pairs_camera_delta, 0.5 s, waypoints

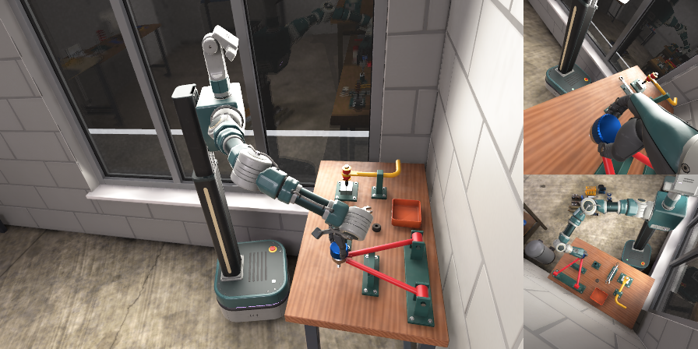R 242 231 1159, 13 81 57, -15 -56 82, 51, tips 14 13 124, 24 78 125, 6 79 125, -10 43 56, -22 42 51. Base. Camera 1010, -14 -80 -58

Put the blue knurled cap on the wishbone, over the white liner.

position x=+0 y=+3 z=+3 rotation rx=+7.9 ry=+49.6 rz=+35.2 grip=-15 thumb thumb_x=+4 thumb_y=+14 thumb_z=-1 index index_x=-1 index_y=-8 index_z=-1 middle middle_x=+0 middle_y=-8 middle_z=-2 ring ring_x=+0 ring_y=+0 ring_z=+0 little little_x=+0 little_y=+0 little_z=+0 | base forward=+0 left=+0 turn_left=+0.0
